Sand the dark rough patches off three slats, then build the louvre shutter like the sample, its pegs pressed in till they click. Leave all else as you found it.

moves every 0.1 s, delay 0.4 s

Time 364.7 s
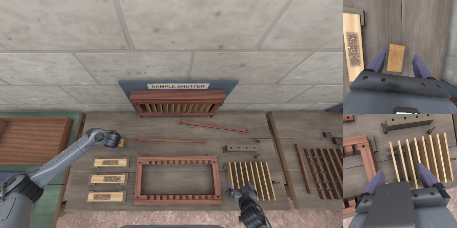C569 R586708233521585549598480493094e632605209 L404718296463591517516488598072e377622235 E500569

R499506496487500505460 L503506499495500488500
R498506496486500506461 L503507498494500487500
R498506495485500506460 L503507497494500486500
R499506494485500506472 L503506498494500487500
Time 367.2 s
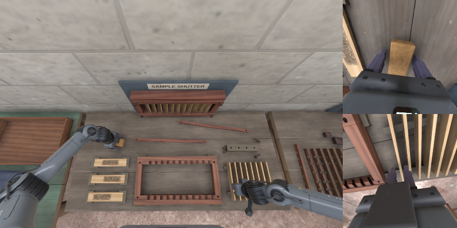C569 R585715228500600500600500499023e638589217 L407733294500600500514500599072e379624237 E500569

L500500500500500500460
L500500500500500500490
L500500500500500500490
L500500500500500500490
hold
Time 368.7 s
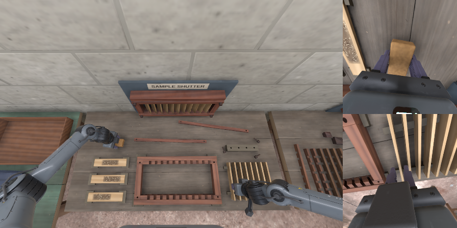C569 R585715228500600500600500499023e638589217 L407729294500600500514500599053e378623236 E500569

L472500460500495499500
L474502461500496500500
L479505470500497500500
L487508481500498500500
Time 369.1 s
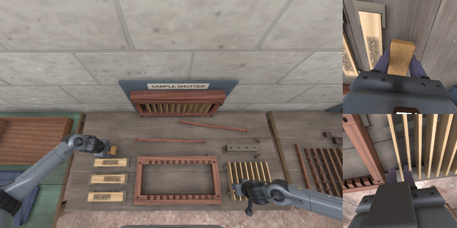C569 R585715228500600500600500499023e638589217 L396726279500600500508500600053e368615226 E500569

L494509491
L498508497
L500504500
hold
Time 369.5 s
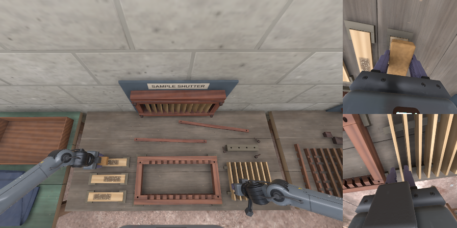C569 R585715228500600500600500499023e638589217 L385727264500600500502500600053e360606216 E500569

hold
L512503500
L525503500
L540503500
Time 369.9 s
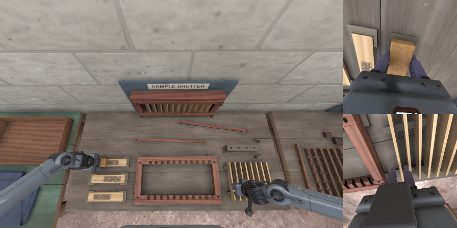C569 R585715228500600500600500499023e638589217 L384729263500600500501500600053e360606215 E500569

L548503500
L551503500
L549503500
L539503499
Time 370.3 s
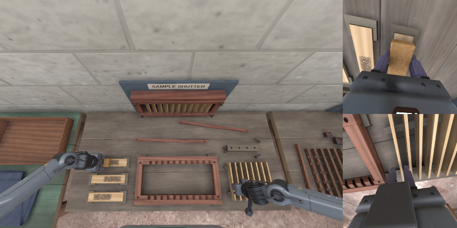C568 R585715228500600500600500499023e638589217 L389729263499600500501500600053e361608215 E500569

L525503499
L503503499
L484503499
L464503499
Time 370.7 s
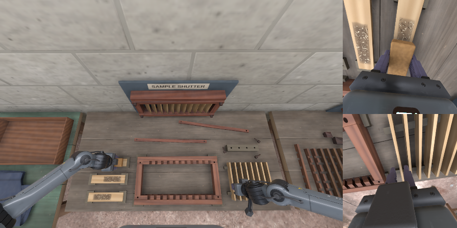C568 R585715228500600500600500499023e638589217 L411729263499600501501499600053e367616216 E500569

L451503499
L448503498
L453503498
L462503498
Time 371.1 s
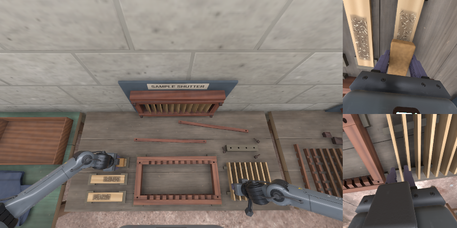C569 R590717225500600500600500501023e643591215 L414732257500600501500499600053e372619210 E500569

L475503499
L497503499
L518503499
L538505498499500500490
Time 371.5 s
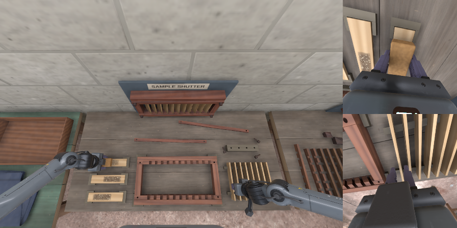C568 R585715228500600500600500499023e638589217 L390729263501600501501499600053e362608215 E500569

L550505498499500500490
L552505498499500499490
L549505498499500499500e515521507
L540505498
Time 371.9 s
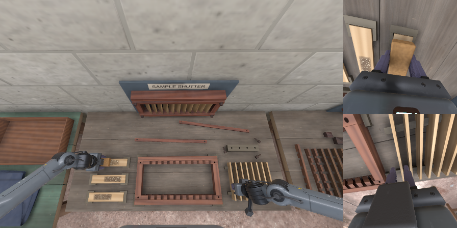C568 R584715228500600500600500499023e638589217 L391729263499600501501499600051e361607215 E500569

L527505498
L505505497
L485505497
L464505497
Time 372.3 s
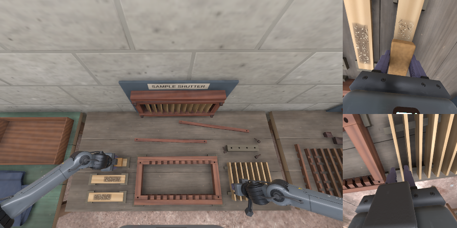C568 R585715228500600500600500499023e638589217 L410729263499600501501499600051e366615216 E500569

L449505497
L447505497
L452505497
L462505497
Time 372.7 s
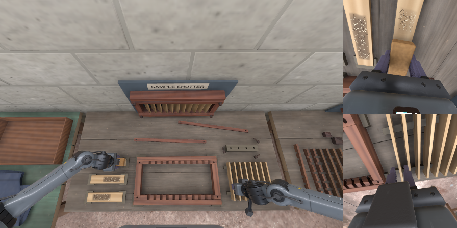C569 R590717225501600500600499501023e643591215 L414731257500600501500499600051e372618210 E500569

L472505497
L485505497
hold
L497505497
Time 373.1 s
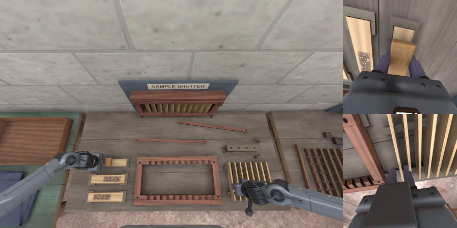C568 R585715228500600500600500499023e638589217 L390729263501600501501499600051e361607216 E500569

hold
L497503496
L498498492
L502492486
L507491475
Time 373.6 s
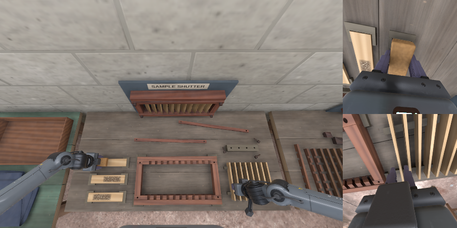C568 R585714228500600500600500499023e638588217 L385729264501600501501499600051e360605215 E500569

L509495464
L511499458
L511501461
L508506473
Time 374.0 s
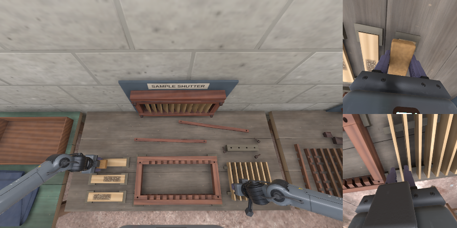C569 R585714228500600500600500499023e638588217 L386726259500600500501500600050e359603215 E500569

L504509484
L502508493
L500506498
L500505500
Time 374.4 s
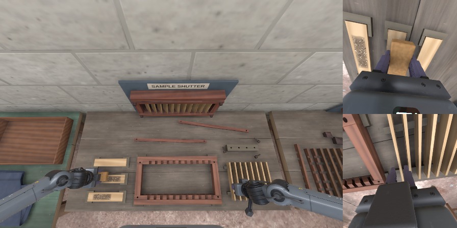C569 R585714228500600500600500499023e638588217 L390726242500600500501500600050e355597209 E500569

hold
hold
L511505500
L524505500
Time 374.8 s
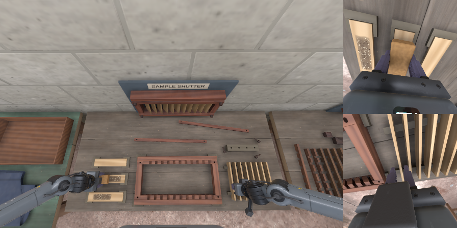C569 R585715228500600500600500499023e638588217 L391729239500600501501499600050e356598208 E500569

L540504499
L550504498
L551504499
L547504501
L538503501
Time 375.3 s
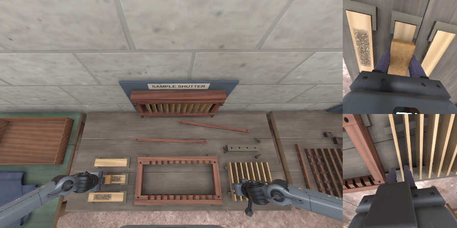C568 R585715228500600500600500499023e638589217 L397729239500600501501499600050e357600207 E500569

L525503500
L503503499
L483503499
L463503499
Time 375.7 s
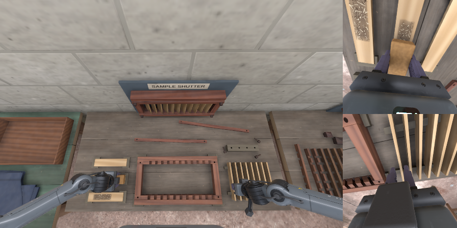C568 R585715228500600500600500499023e638589217 L416729239499600500501500600050e363610207 E500569

L451503500
L448503500
L453503500
L462503500
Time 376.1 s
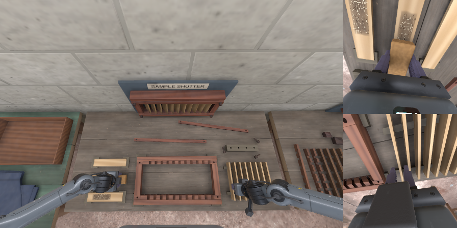C569 R590717225500600500600500501023e643591215 L420731233500600500499500600050e368614200 E500569

L475503499
L496503499
L517503499
L536503499
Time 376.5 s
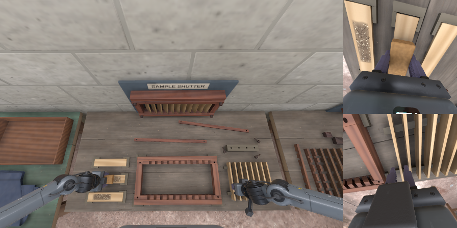C568 R585715228500600500600500499023e638588217 L396729239501600500501500600050e357601207 E500569

L547503500
L550503500
L547503500
L537503500
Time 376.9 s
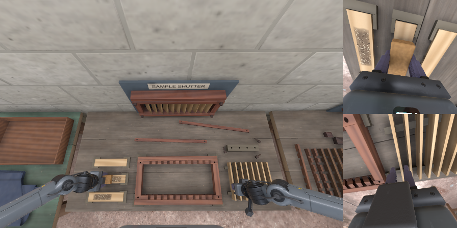C568 R585715228500600500600500499023e638588217 L397729239500600500501500600050e357600207 E500569

L524503500
L503503500
L483503500
L463503499
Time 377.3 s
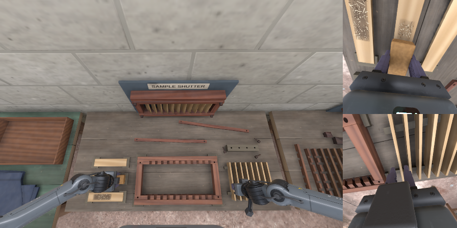C568 R585715228500600500600500499023e638589217 L416729239500600500501500600050e363610206 E500569

L451503499
L449503500
L453503500
L462503499
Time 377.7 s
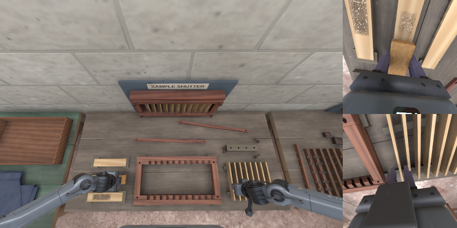C569 R590717225500600500600500501023e643591215 L420731233500600500499500600050e368614200 E500569

L473503499
L485503500
L493503500
hold
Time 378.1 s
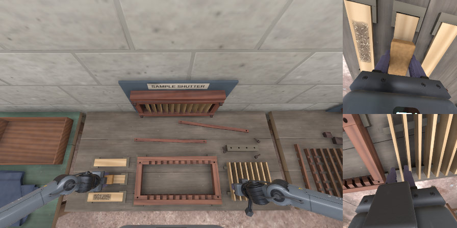C568 R585715228500600500600500499023e638588217 L398729239501600500501500600050e357601207 E500569

hold
L494496495
L491490488
L487491476
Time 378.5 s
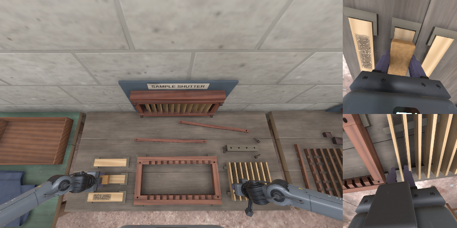C568 R585714228500600500600500499023e638588217 L391729239501600500501500600050e356598208 E500569

L484496464
L482499459
L482501462
L486505472
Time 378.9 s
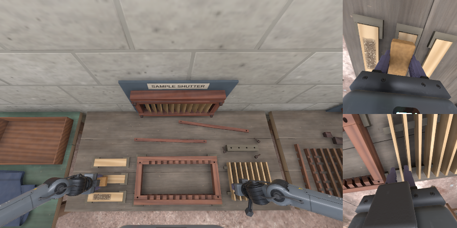C569 R585714228500600500600500499023e638588217 L389726235500600500501500600050e355595207 E500569

L492508482
L497509492
L499507498
hold
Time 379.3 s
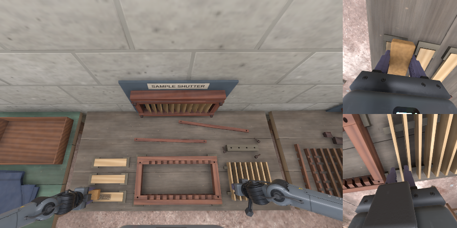C569 R585714228500600500600500499023e638588217 L381726218500600500501500600050e352586206 E500569

hold
L511503501
L525503501
L540503500
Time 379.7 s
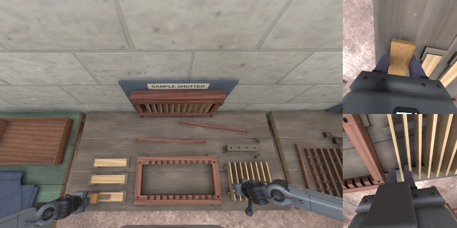C569 R585715228500600500600500499023e638588217 L379729215500600500501500600050e353588204 E500569

L549503500
L552503500
L549503500
L539503500
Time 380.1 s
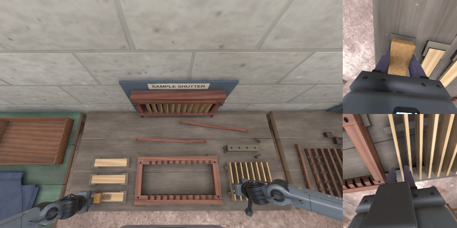C568 R585715228500600500600500499023e638589217 L386729215500600500501500600050e353589204 E500569

L524503500
L502503500
L482503500
L463503500
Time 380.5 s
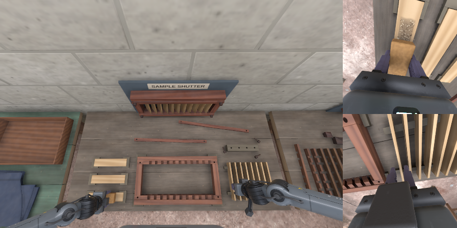C568 R585715228500600500600500499023e638589217 L406729215500600500501500600050e357598200 E500569

L450503500
L448503500
L452503500
L461503500
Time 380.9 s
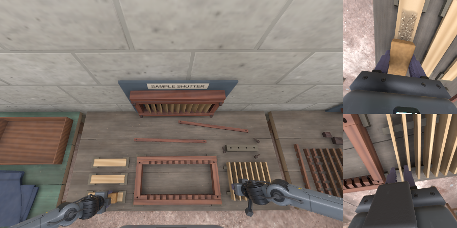C569 R590717225500600500600500501023e643591215 L410731209500600500499500600050e362601193 E500569

L474503500
L496503500
L517503500
L537503500
